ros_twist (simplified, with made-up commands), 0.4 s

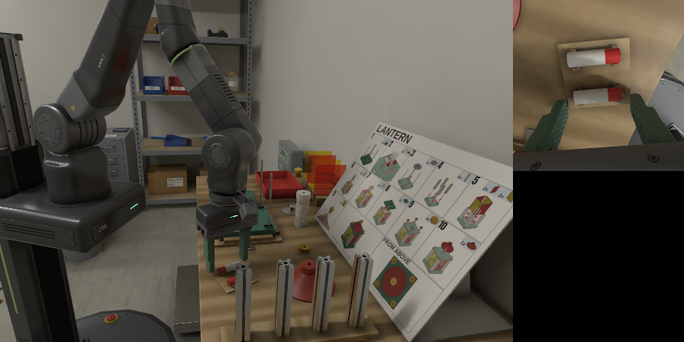R 506 -126 26, -1 0 -100, -67 -74 0, 64. Base. Camera 688 -660 406, -22 92 -32, 97 24 3

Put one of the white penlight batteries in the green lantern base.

twist: {linear: {x: -0.002, y: 0.000, z: -0.005}, angular: {x: 0.00, y: 0.00, z: 0.00}}
gripper: {position: 0.044}
cmd_vel: {linear: {x: 0.000, y: 0.000}, angular: {z: 0.000}}
